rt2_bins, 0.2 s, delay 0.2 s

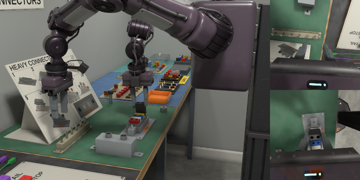R 337 -37 92, -7 -8 -99, -100 0 7, 36. L 520 252 132, 0 0 -100, 0 100 0, 47. Base. Camera 11 1108 464, 28 -92 -26, -96 -29 0

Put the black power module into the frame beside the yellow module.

0 129 130 128 129 127 127 255 128 128 128 128 128 128 145 128 128 128
